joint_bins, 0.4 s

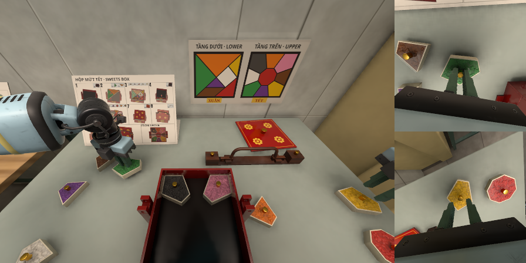R joints 137 93 -103 114 -90 93 -60, 387 -505 80, 0 0 -100, -99 16 0, 29. L joints 134 51 -108 108 -85 79 41, 500 259 51, 0 0 -100, -25 -97 0, 13. Torso joints 342. Base. Head 0 41. Camera 220 0 450, 75 0 -66, 0 -100 0

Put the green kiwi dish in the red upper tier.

128 128 128 128 128 128 128 66 151 126 146 151 151 152 171 0 128 128 128 128 128 128
